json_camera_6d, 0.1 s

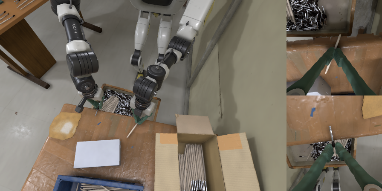R -238 52 789, -2 46 89, -98 -17 6, 5. L -21 127 748, -11 62 78, 89 41 -19, 0. Camera 739, 2 -46 -89
{"right": {"position": [-0.238, 0.052, 0.789], "rotation": [-0.174, 0.872, -0.457, -0.984, -0.165, 0.060], "gripper": 0.005}, "left": {"position": [-0.021, 0.127, 0.748], "rotation": [0.438, -0.673, 0.596, 0.891, 0.410, -0.193], "gripper": 0.000}}

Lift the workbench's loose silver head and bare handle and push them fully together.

{"right": {"position": [-0.238, 0.052, 0.789], "rotation": [-0.174, 0.873, -0.456, -0.984, -0.165, 0.060], "gripper": 0.000}, "left": {"position": [-0.021, 0.128, 0.748], "rotation": [0.437, -0.672, 0.598, 0.892, 0.411, -0.191], "gripper": 0.000}}
